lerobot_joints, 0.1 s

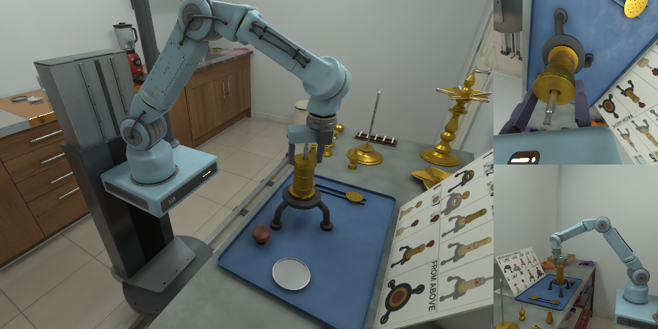R joints -15 34 -10 85 -14 73 37, 612 84 201, 0 1 -100, 81 58 0, 59. Torso joints 483. Base. Camera 786 -509 552, -46 71 -52, 85 53 -3
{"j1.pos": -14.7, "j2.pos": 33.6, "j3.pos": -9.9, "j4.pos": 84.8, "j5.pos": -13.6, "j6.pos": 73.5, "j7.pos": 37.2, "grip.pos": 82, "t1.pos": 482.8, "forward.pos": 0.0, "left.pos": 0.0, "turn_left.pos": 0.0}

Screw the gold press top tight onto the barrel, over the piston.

{"j1.pos": -17.7, "j2.pos": 34.7, "j3.pos": -17.1, "j4.pos": 84.2, "j5.pos": -9.1, "j6.pos": 74.0, "j7.pos": 59.0, "grip.pos": 68, "t1.pos": 482.8, "forward.pos": 0.1, "left.pos": 0.2, "turn_left.pos": 0.0}
